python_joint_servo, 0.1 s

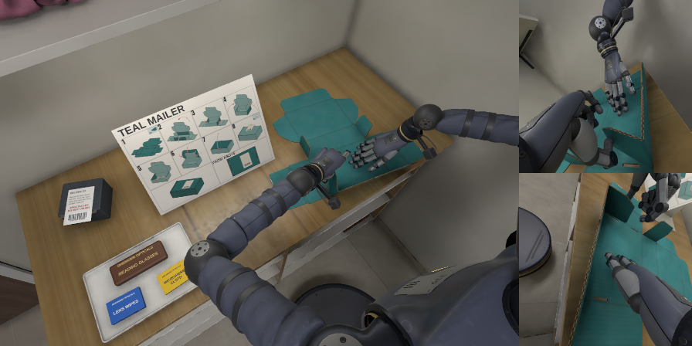R joints 62 61 -83 99 -95 57 145, 475 -286 18, -8 -27 -96, 35 89 -28, 31, tips 56 104 74, 26 144 97, 5 156 99, -18 144 98, -40 123 85. L joints 59 27 -88 96 54 -17 7, 498 -99 62, 17 -44 -88, -33 82 -47, 30, tips 15 -16 107, 16 -78 107, 6 -43 74, -10 -40 66, -22 -39 59. Torso joints 759. Base. Camera 146 311 870, 47 -19 -86, -39 -92 -1
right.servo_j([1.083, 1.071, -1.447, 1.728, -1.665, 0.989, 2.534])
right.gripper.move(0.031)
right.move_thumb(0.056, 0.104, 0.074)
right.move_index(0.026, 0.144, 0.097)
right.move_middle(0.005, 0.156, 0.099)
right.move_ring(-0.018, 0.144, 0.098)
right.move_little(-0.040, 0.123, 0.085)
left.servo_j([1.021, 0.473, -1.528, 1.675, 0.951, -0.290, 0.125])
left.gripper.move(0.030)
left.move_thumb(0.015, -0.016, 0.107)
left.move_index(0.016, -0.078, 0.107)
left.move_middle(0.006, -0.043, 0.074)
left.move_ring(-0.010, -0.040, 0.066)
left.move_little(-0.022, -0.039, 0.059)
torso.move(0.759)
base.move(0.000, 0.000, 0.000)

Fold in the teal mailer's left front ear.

right.servo_j([1.094, 1.029, -1.480, 1.689, -1.712, 1.061, 2.574])
right.gripper.move(0.016)
right.move_thumb(0.057, 0.104, 0.074)
right.move_index(0.026, 0.143, 0.097)
right.move_middle(0.004, 0.127, 0.123)
left.servo_j([1.181, 0.412, -1.745, 1.633, 1.191, -0.146, -0.005])
left.move_thumb(0.015, -0.016, 0.106)
left.move_index(0.016, -0.078, 0.108)
left.move_little(-0.021, -0.039, 0.060)
